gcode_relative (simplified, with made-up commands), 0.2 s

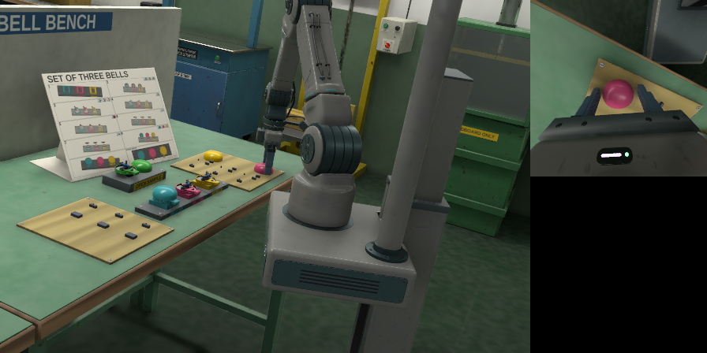R 182 -452 17, 0 0 -100, -9 100 0, 68. Base. Camera 225 1330 595, -2 -95 -32, -99 -3 15

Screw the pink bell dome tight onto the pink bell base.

G91 G1 X3.0 Y-0.1 Z0.1
